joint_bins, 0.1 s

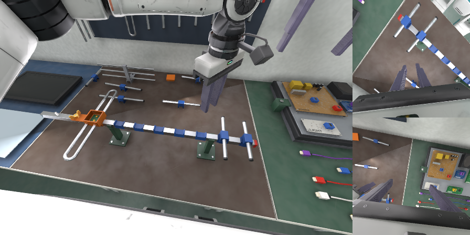R joints 120 33 -100 58 -72 109 -154, 550 -285 273, 0 0 -100, 0 -100 0, 128. L joints 110 2 -100 77 112 -85 -59, 452 -52 126, 0 -1 -100, -75 67 -1, 32. Torso joints 272. Base. Head 8 52. Camera 145 10 435, 61 9 -78, 14 -99 0

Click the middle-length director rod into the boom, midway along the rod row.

128 128 128 128 128 128 128 255 125 132 125 127 126 130 137 63 128 128 128 128 128 128
